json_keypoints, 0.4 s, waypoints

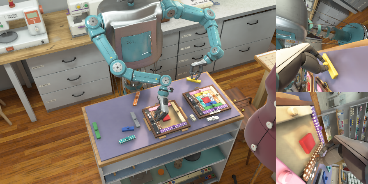R 554 -38 45, 0 -55 -83, 100 -1 1, 3, tips 15 34 125, 16 59 126, 7 45 65. L 320 329 38, 39 -35 -85, 67 74 0, 4, tips 15 -33 125, 15 -60 127, 7 -43 74. Base. Camera 1480 -440 1293, -67 21 -71, 34 94 -3
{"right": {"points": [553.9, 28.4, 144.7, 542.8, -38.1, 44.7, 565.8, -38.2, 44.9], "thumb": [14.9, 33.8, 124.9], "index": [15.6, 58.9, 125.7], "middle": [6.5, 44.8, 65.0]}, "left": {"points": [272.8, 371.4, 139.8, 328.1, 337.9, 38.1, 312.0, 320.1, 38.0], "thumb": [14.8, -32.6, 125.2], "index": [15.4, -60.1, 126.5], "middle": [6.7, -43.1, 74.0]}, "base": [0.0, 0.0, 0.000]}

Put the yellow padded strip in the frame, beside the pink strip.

{"right": {"points": [554.2, 28.2, 142.5, 544.3, -38.2, 42.5, 564.3, -38.3, 42.6], "thumb": [15.9, 41.8, 122.7], "index": [17.1, 51.0, 123.4], "middle": [6.5, 44.3, 64.9]}, "left": {"points": [273.4, 371.7, 137.8, 327.4, 336.9, 35.9, 313.9, 322.1, 35.8], "thumb": [16.8, -49.2, 120.1], "index": [17.6, -46.0, 121.0], "middle": [6.6, -43.2, 71.5]}, "base": [-0.1, 0.2, 0.000]}
